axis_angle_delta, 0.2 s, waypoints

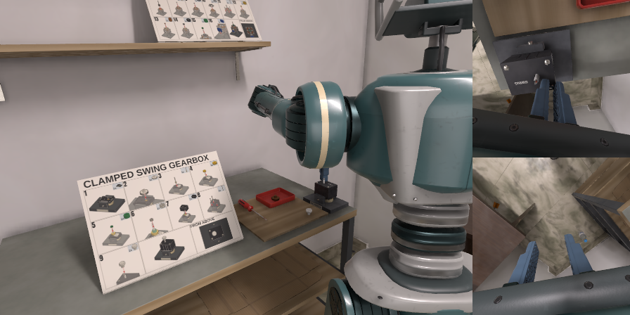R 390 -228 179, -1 0 -100, -2 100 0, 40. L 505 75 98, 1 0 -100, 98 22 1, 8. Base. Camera -549 346 530, 95 6 -30, 5 -100 -6

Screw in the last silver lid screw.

right position: 0.0 0.0 0.0
left rotation: 0.02 0.00 -1.00 29.0; gripper: 0.7
base: 0.0 0.0 0.0
